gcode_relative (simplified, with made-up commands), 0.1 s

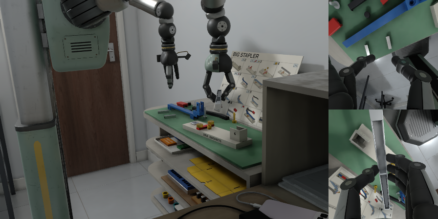R 486 -100 950, -4 -1 -100, -89 45 3, 12, tips 0 -16 144, 23 13 146, 0 13 146, -23 14 146. L 424 274 942, 1 0 -100, -38 -93 0, 32, tips 0 26 144, 23 -103 129, 0 -24 146, -23 -102 129. Base. Camera 30 -1125 1203, 24 94 -25, 96 -26 -6

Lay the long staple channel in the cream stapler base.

T1 G91 G1 X-1.3 Y2.7 Z-3.3 A0.3 B0.3 C8.1 S0.0
T2 G91 G1 X0.0 Y0.0 Z0.0 A0.0 B0.0 C0.0 S32.3
